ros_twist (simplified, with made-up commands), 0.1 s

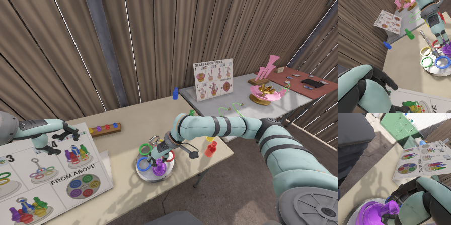R 347 -69 116, -1 1 -100, 1 100 1, 17, tips 13 24 104, 20 54 105, 5 53 105. L 406 185 272, 0 0 -100, -70 72 0, 22, tips 13 -15 104, 13 -63 105, 6 -36 63. Base. Head -18 35. Camera 156 -27 571, 69 -25 -68, -31 -95 5

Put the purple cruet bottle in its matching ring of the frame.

right_twist: {linear: {x: 0.000, y: 0.000, z: 0.000}, angular: {x: 0.00, y: 0.00, z: 0.00}}
right_gripper: {position: 0.006}
right_thumb: {thumb_x: -0.009, thumb_y: -0.050, thumb_z: 0.019}
right_index: {index_x: 0.007, index_y: 0.024, index_z: 0.008}
right_middle: {middle_x: 0.001, middle_y: 0.030, middle_z: 0.021}
left_twist: {linear: {x: 0.000, y: 0.000, z: 0.000}, angular: {x: 0.00, y: 0.00, z: 0.00}}
left_gripper: {position: 0.022}
left_thumb: {thumb_x: 0.000, thumb_y: 0.000, thumb_z: 0.000}
left_index: {index_x: 0.000, index_y: 0.000, index_z: 0.000}
left_middle: {middle_x: 0.000, middle_y: 0.000, middle_z: 0.000}
cmd_vel: {linear: {x: 0.000, y: 0.000}, angular: {z: 0.00}}
head: {pan: 0.00, tilt: 0.00}
